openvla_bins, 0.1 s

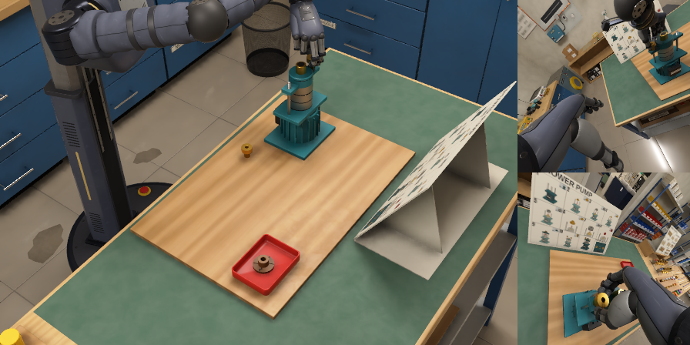R 134 -287 1752, 3 71 70, 24 68 -70, 24, tips 14 27 124, 23 66 125, 6 66 125, -9 40 58, -22 40 53. L 42 -598 1938, 3 71 70, -89 -30 34, 96, tips 15 12 123, 21 -106 124, 4 -106 125, -13 -107 122, -28 -104 102. Base. Camera 1261, -3 -71 -70

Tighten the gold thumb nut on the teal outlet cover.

128 128 128 127 98 98 68 128 128 128 128 128 128 128 128 128 128 128 128 128 128 128 128 128 128 128 128 128 255 128 128 128 128 128 128 128 128 128 128 128 128 128 128 128 128 128 128
